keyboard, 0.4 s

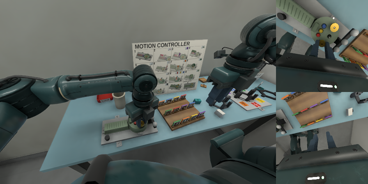R 278 240 244, 1 100 -1, 97 -1 23, 28. L 15 345 217, -1 100 0, 83 0 56, 20. Base. Head -19 40. Camera 414, 0 64 76, 100 0 0

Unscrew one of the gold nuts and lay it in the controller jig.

L> r4 q23 x20
